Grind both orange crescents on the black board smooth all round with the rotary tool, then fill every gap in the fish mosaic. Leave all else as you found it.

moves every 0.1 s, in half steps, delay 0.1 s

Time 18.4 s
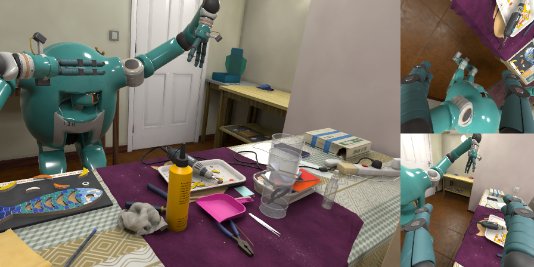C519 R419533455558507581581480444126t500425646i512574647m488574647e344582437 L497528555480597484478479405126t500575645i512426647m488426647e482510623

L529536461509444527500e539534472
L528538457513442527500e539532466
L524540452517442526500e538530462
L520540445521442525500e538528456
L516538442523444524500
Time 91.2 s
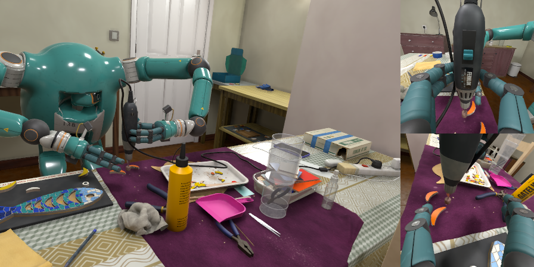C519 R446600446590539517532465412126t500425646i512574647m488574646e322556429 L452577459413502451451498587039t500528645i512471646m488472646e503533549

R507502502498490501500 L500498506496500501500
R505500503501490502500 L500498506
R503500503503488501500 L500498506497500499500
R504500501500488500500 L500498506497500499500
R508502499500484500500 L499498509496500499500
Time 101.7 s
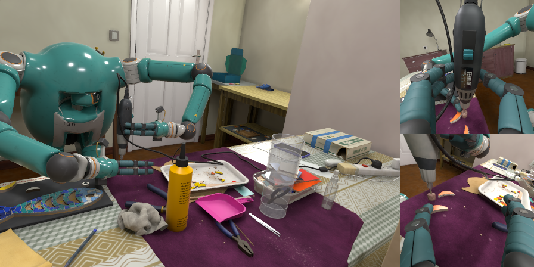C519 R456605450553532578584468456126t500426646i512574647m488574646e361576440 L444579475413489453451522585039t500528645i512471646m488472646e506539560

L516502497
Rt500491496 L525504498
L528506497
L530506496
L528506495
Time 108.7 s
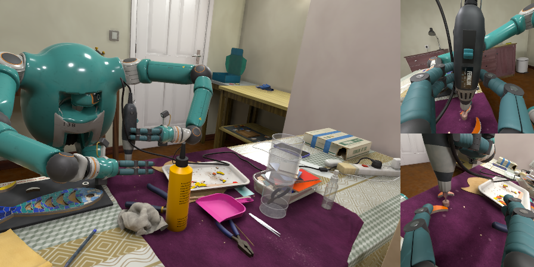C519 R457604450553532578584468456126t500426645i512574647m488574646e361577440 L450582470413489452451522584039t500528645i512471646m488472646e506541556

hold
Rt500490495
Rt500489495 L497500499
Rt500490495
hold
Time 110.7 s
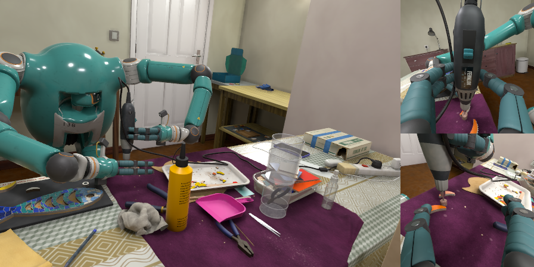C519 R456605451553532579584469456126t500423645i512574647m488574646e361577440 L448582471413489452451522584039t500528645i512471646m488472646e506540557

Rt500499500 L497498499
Rt500499500
hold
L499500498
Rt500499500 L497500499
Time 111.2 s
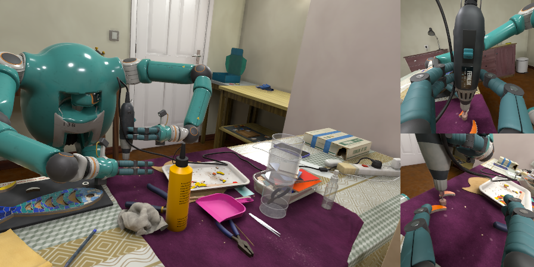C519 R456605451553532579584469456126t500424645i512574647m488574646e361577440 L447581471413489452451522584039t500528645i512471646m488472646e506540557

Rt500500501
L497498499
Rt500499499
Rt500497498 L497498499
Rt500496497
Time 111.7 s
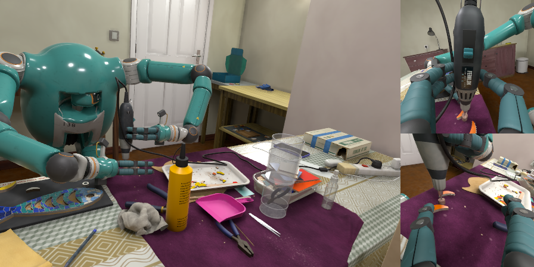C519 R456605450553532579584468456126t500427647i512574647m488574646e361577440 L447581471413489452451522584039t500528645i512471646m488472646e506540557

Rt500495497
Rt500494497 L499500498
Rt500493497 L497500499
hold
Rt500493497 L498500501
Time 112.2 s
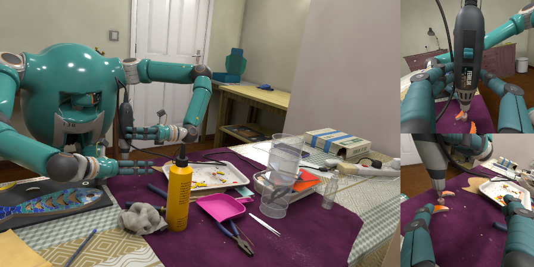C519 R456605450553532579584468456126t500427646i512574647m488574646e361577440 L446581472413489452451522584039t500528645i512471646m488472646e506540557

Rt500493497 L498500501
L497500499
Rt500492497
L497498499
L497498499
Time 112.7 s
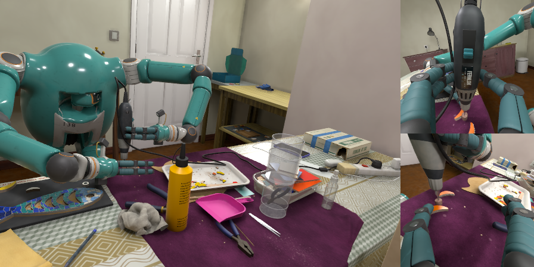C519 R456605450553532579584468456126t500427646i512574647m488574646e361577440 L446582472413489452451522584039t500528645i512471646m488472646e506540557

hold
Rt500493497 L497500499
hold
hold
L499498498
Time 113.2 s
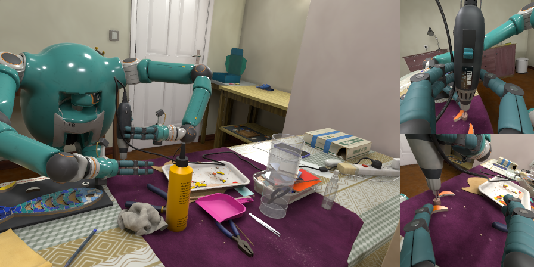C519 R456604450553532578584468456126t500426646i512574647m488574646e361577440 L445582472413489452451522584039t500528645i512471646m488472646e506540557

Rt500494498 L497498499
hold
L497500499
hold
L497500499
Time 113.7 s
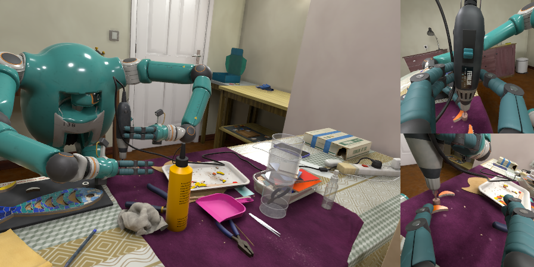C519 R456605450553532579584468456126t500426646i512574647m488574646e361577440 L444581472413489452451522584039t500528645i512471646m488472646e506540558

Rt500494497
hold
Rt500494497
hold
hold
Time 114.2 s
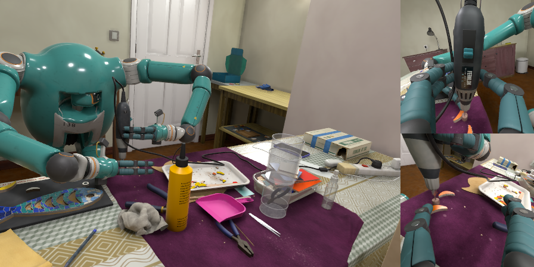C519 R456605450553532579584468456126t500425646i512574647m488574646e361577440 L444582472413489452451522584039t500528645i512471646m488472646e506540558

hold
hold
hold
L503498497
L508498497
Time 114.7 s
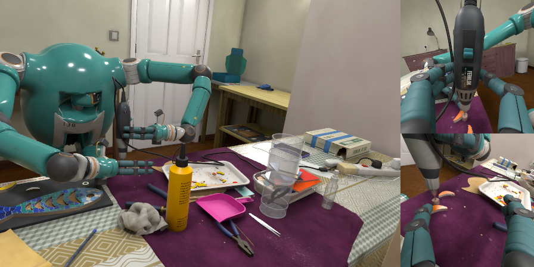C519 R456605450553532579584468456126t500425645i512574647m488574646e361577440 L444582472413489452451522584039t500528645i512471646m488472646e506540558

hold
L501500497
L497500499
Rt500495498 L497500499
L497498499
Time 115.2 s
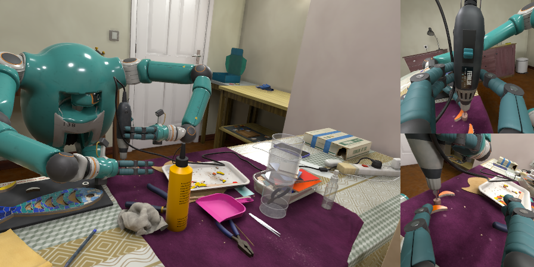C519 R456605450553532579584468456126t500425645i512574647m488574646e361577440 L445581472413489452451522584039t500528645i512471646m488472646e506540558

hold
hold
L497500499
hold
hold
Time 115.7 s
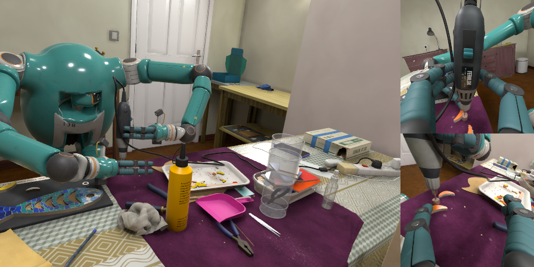C519 R456605450553532579584468456126t500425646i512574647m488574646e361577440 L444581472413489452451522584039t500528645i512471646m488472646e506540558

L499500498
L497500497
hold
L497498499
L497498499
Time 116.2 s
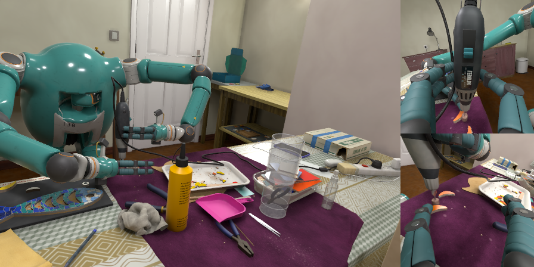C519 R456605450553532579584468456126t500425646i512574647m488574646e361577440 L443582472413489452451522584039t500528645i512471646m488472646e506541557

hold
hold
L497500499
hold
Rt500496499 L497500497
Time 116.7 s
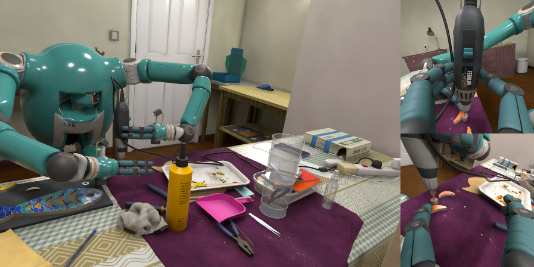C519 R456605450553532579584469456126t500424645i512574647m488574646e361577440 L443581472413489452451522584039t500528645i512472646m488472646e506540558

Rt500497499
hold
L499498498
hold
L497500497
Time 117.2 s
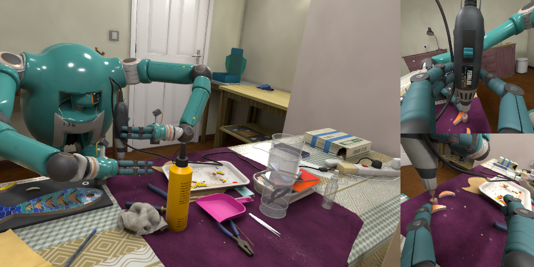C519 R456605450553532579584469456126t500425646i512574647m488574646e361577440 L442581472413489452451522584039t500528645i512471646m488472646e506541557

Rt500497498
hold
L499498498
hold
hold
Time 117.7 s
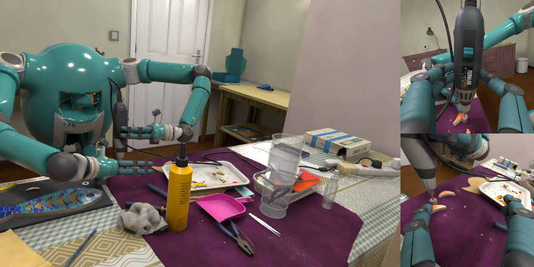C519 R456605450553532579584469456126t500425645i512574647m488574646e361577440 L442582472413489452451522584039t500528645i512471646m488472646e506541557

hold
hold
L502500506
L504500511
L504500513e501490510
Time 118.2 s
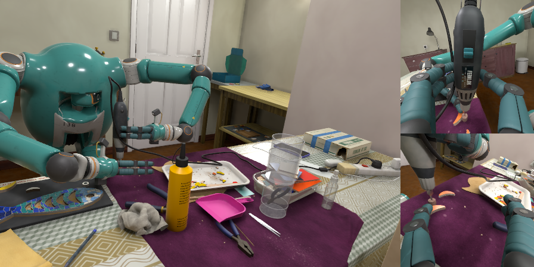C519 R456605450553532579584468456126t500425645i512574647m488574646e361577440 L442581473413489452451522584039t500528645i512472646m488472646e506541558

L503500514
Rt500497499 L503500508
hold
hold
Rt500497499
